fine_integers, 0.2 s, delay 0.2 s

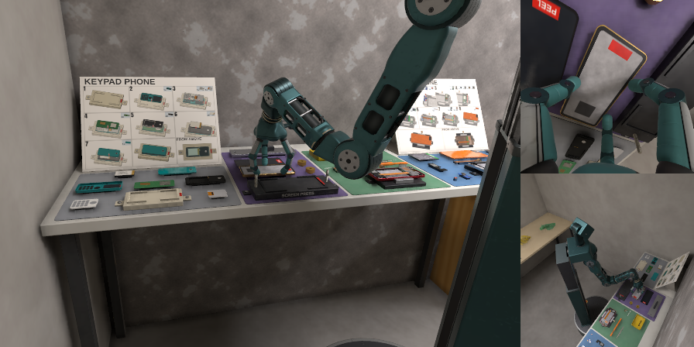R 467 -139 834, 0 0 -100, -63 78 0, 79, tips 0 -53 152, 39 22 152, -39 22 152. Base. Camera 58 758 1198, 41 -84 -36, -89 -45 3
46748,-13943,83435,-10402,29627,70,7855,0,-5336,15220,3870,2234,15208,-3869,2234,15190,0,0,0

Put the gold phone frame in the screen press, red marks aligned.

44760,-12727,87290,-10516,29562,361,6382,0,-4206,15106,3258,1858,15091,-3175,1868,15062,3,0,-2
